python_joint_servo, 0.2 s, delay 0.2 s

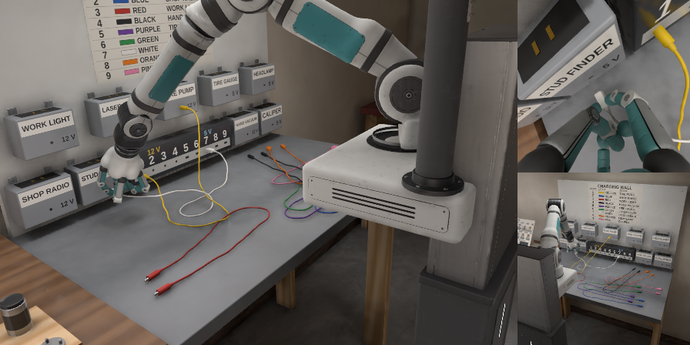R joints -24 49 88 -47 17 -114, 744 249 78, 55 1 -84, -84 0 -55, 39, tips 0 28 99, 13 -1 145, 16 22 108, -16 22 108, -12 -1 145. Torso joints 752. Base. Camera -253 829 526, 60 -71 -36, -77 -63 -5
arm.servo_j([-0.422, 0.860, 1.529, -0.815, 0.302, -1.991])
arm.gripper.move(0.039)
arm.move_thumb(0.000, 0.028, 0.099)
arm.move_index(0.013, -0.001, 0.145)
arm.move_middle(0.016, 0.022, 0.108)
arm.move_ring(-0.016, 0.022, 0.108)
arm.move_little(-0.012, -0.001, 0.145)
torso.move(0.752)
base.move(0.000, 0.000, 0.000)

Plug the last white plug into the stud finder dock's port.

arm.servo_j([-0.416, 0.874, 1.514, -0.832, 0.289, -1.987])
arm.gripper.move(0.038)
arm.move_thumb(0.000, 0.028, 0.100)
arm.move_index(0.001, 0.000, 0.139)
arm.move_ring(-0.016, 0.022, 0.109)
arm.move_little(0.000, 0.000, 0.139)
